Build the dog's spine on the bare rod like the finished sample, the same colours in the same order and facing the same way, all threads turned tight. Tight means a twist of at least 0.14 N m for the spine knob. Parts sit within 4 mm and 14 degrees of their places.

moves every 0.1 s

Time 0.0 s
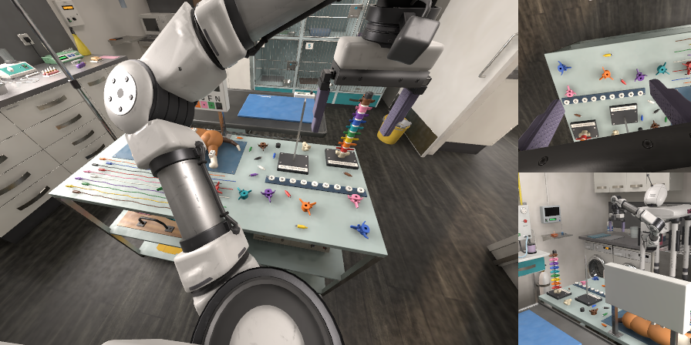C546 R540544320500600500401500511110e460529314

hold
B505501498
B517505492
B532509485
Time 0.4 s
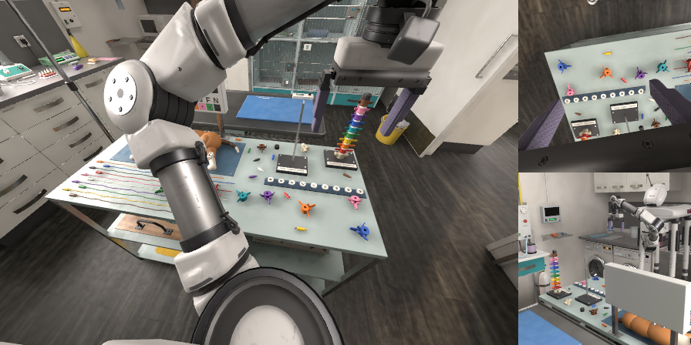C546 R540544320500600501401500511110e460530313

B545512479
B550514477
B548513478
B538510483
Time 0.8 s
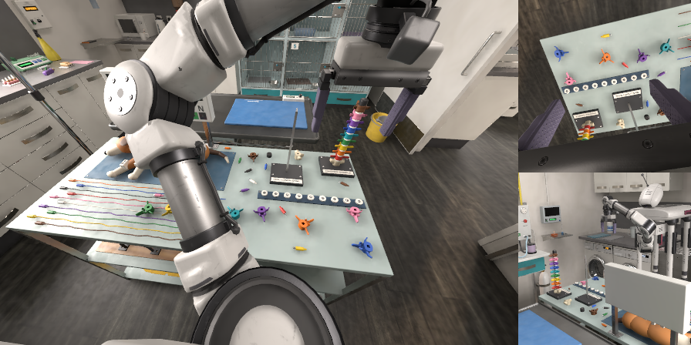C546 R540544320500600500401500511110e460529312

B522506490
hold
hold
hold
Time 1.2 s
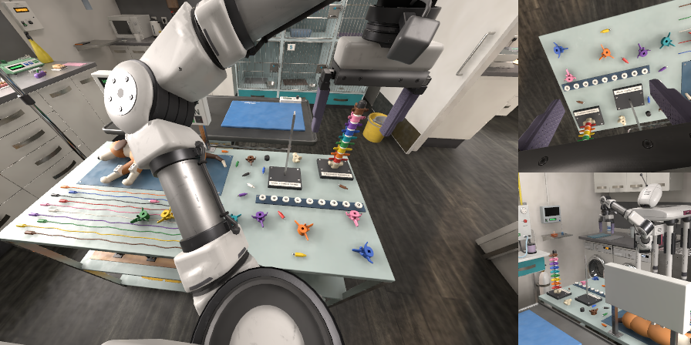C546 R540544320500600501401500511110e461529315

hold
hold
hold
hold
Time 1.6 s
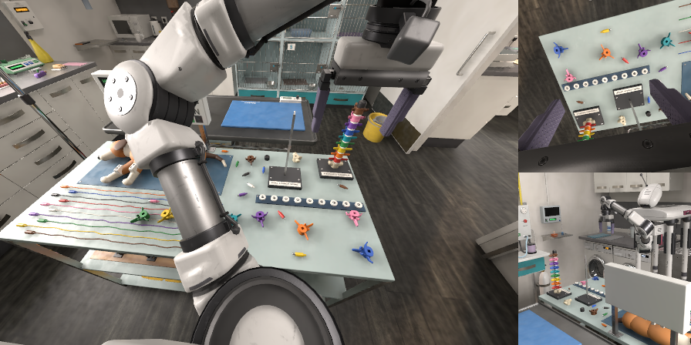C546 R540544320500600500401500511110e461529315

R501504506499497500474
R503509513498493501500
R505514520496489501500
R507518526495485500500
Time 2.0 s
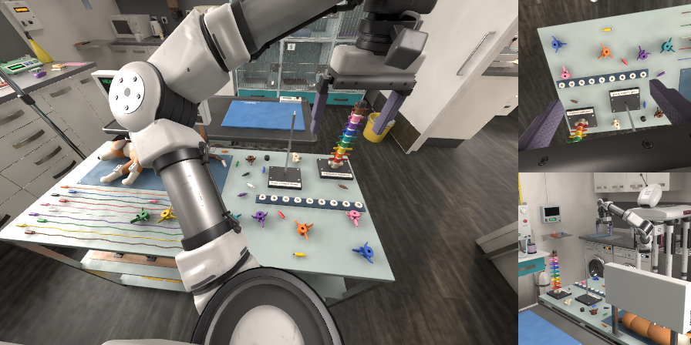C546 R542549326499600496400499499103e461530315

R508521530495483499500
R508522532495483499500
R509522533494482498500
R509522534494482498500
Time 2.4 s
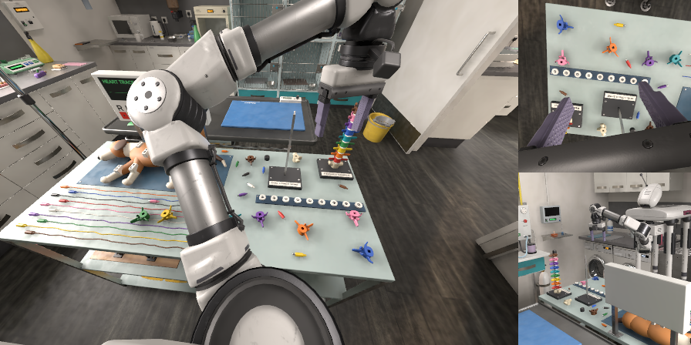C546 R545558339503599488404500473084e463534319

R509522534495482498500e506508508
R508522534495482498500e506508508
R508522534495482497500
R509523535495482497500
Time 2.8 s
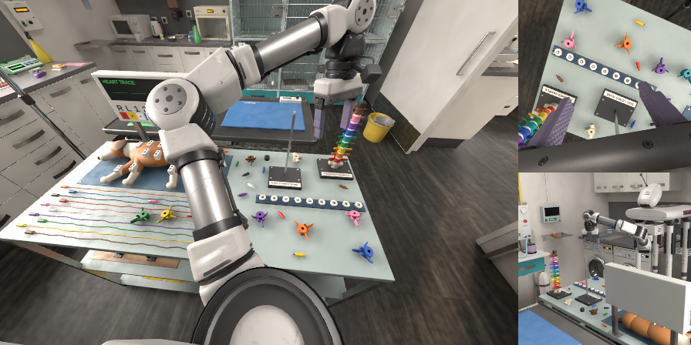C546 R549567354511598481414500449084e466538323

R509523535496482496500
R509522536496482496500
R509522537496482496500
R510522538496482496500
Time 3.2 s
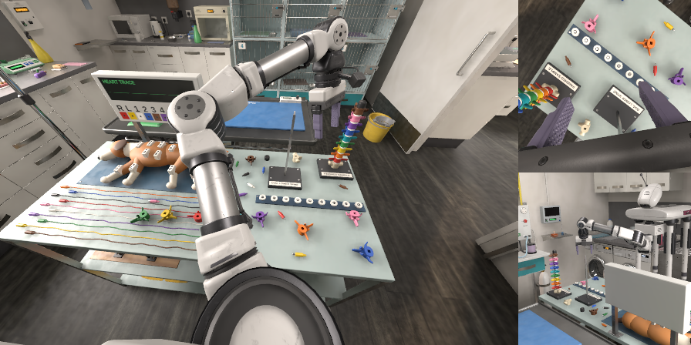C546 R553577369521595479430499428084e470545328

R511522540496482495500
R511522542497482495500
R510522545497483494500
R510522547497483494500
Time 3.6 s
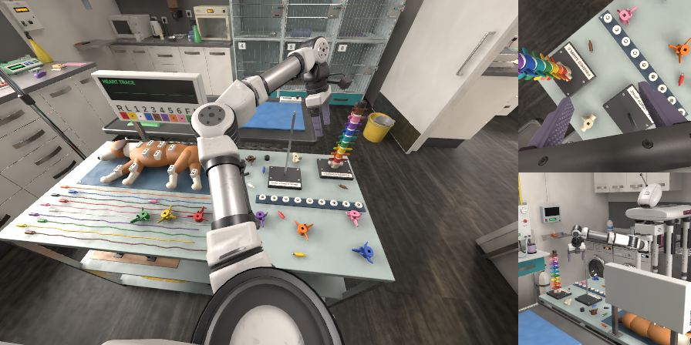C546 R557586387534592480451499413084e477552333

R507524549498482493500
R503526548498483493500
R495527542498483491500
R490529536498484490500
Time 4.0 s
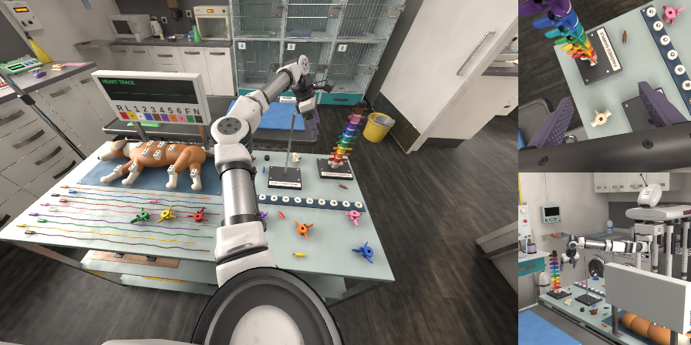C546 R558598406548587487474500404084e483561337

R484531530498484489500
R482533525499484489500
R480536521500484489500
R481538518500485489500e470528492
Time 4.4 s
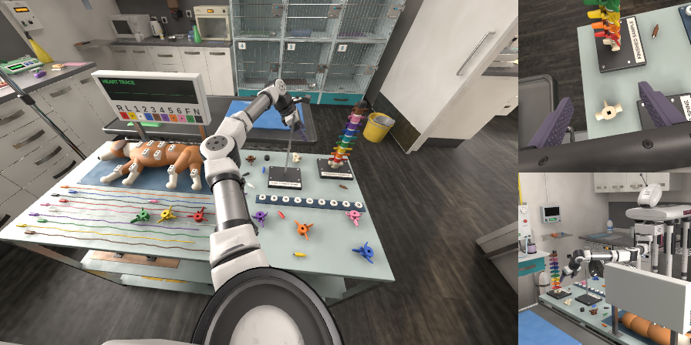C546 R550612416563578498496500400084e475573337

R483541515500486490500
R487542512500488492500
R493536508501493495500
R499527504501497497500
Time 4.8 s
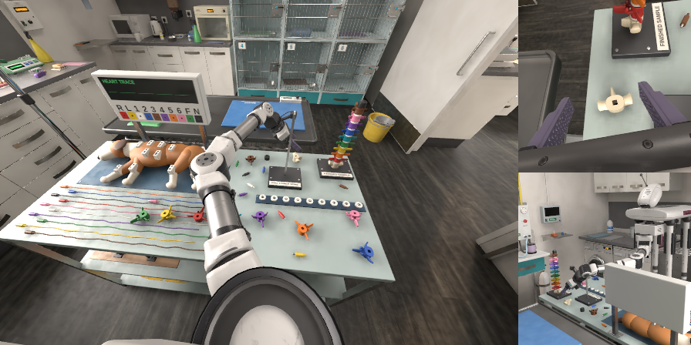C546 R546628421570571507510500400084e467585334

R501514501500499499500
R500505500
hold
hold
R501510498
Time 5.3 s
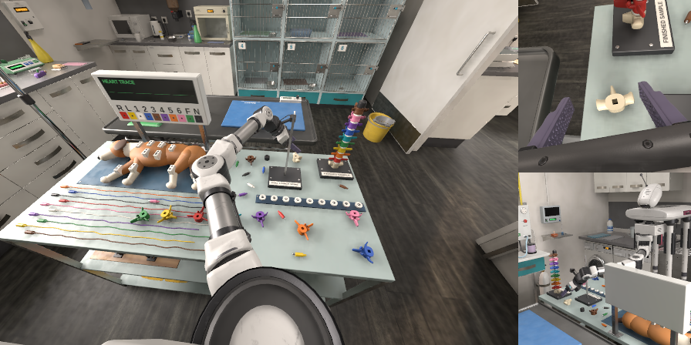C546 R546630421570571507511500401084e467587334

R501520496
R501526495
R501523495500501500500
R501515497
